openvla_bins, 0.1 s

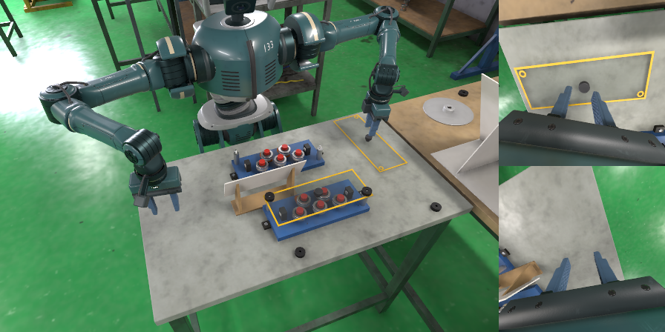R -214 106 832, 4 70 72, -98 15 -9, 45. L 421 -131 1132, 4 69 73, 2 73 -69, 38. Base. Camera 1656, -3 -69 -72

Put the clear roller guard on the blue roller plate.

128 128 128 128 128 128 103 128 131 130 128 128 128 87 128 128 128
